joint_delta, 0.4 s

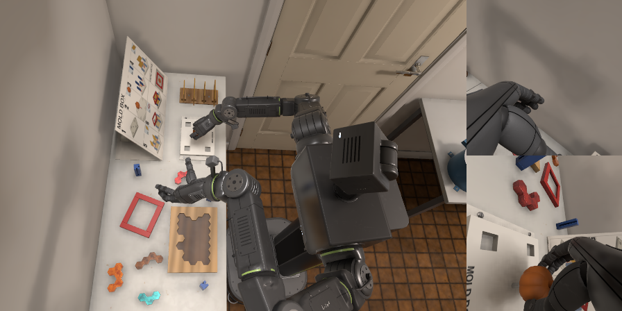R joints -32 39 20 99 66 -37 -70, 357 -464 67, 27 -32 -91, 78 63 1, 39, tips 13 12 105, 20 65 106, 5 63 105, -8 36 47, -18 35 43. L joints 128 20 -97 115 -109 69 -10, 477 -92 569, 36 -78 -52, -77 -56 31, 81, tips 13 10 103, 18 -89 104, 3 -90 105, -11 -90 102, -24 -88 86. Torso joints 918. Base. Camera 487 237 1432, -17 -39 -91, -98 14 13

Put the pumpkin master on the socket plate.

R522506475450551508444485t501515497i499491498m500494498r500500500l501499501 L500501500501500500500500 B500500500
